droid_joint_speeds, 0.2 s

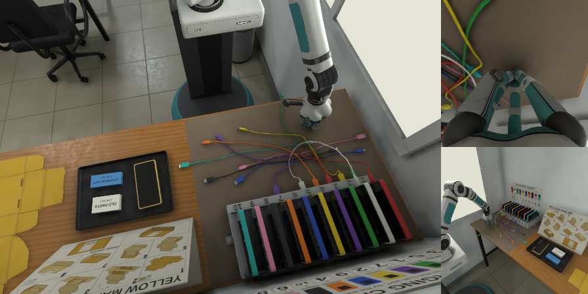R joints -27 41 97 18 31 -88, 587 312 842, 11 23 -97, -19 96 21, 2, tips 0 -9 147, 9 -3 151, 10 9 148, -1 4 149, -12 -2 150. Torso joints 654. Base. Camera 929 -98 1599, -38 6 -92, 20 98 -2

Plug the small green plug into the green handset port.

[0.00, -0.13, 0.03, -0.05, 0.10, 0.05, 1.00, 0.000, -0.007, 0.000, 0.005, 0.003, 0.005, 0.000, 0.000, 0.000, 0.000, 0.000, 0.000, -0.006, 0.000, 0.002, 0.001, 0.000, 0.000, 0.00]
